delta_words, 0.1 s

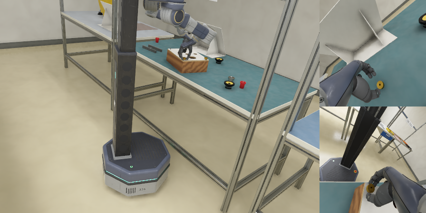R 242 566 1828, 0 100 0, -99 0 -11, 24, tips 15 27 125, 24 66 126, 7 65 126, -10 40 66, -22 39 60. L 303 626 2303, 0 100 0, -75 0 -66, 38, tips 15 -20 125, 24 -73 126, 6 -73 125, -10 -40 66, -21 -39 59. Base. Camera 1502, 5 48 88, 99 -10 0

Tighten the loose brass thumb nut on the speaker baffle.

R right 0 close 19t501511497i499492498m500494498r500500499l500500499 L right 0 open 1t500501500i500500500m500500500r500499499l500500500 B500500500
